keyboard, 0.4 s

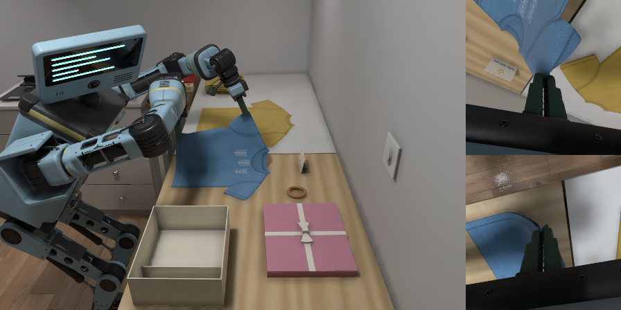R -229 641 1299, 1 99 16, 4 -16 99, 4. L 22 584 1339, 35 94 0, -21 8 97, 4. Base. Camera 1581, -2 50 87, 100 4 0

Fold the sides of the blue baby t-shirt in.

R> d1 r6 w4 i1 L> r9 w2 e1 l1 x1
